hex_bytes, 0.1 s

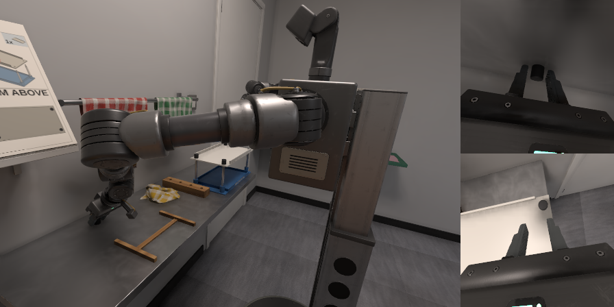R 28 254 1318, -38 91 17, 40 0 91, 34. L -433 470 696, -57 79 24, -40 -1 -92, 33. Base. Camera 487, 2 28 96, 100 -7 0

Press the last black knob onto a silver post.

800800800800800800AFE800800800800800800BAA800800800
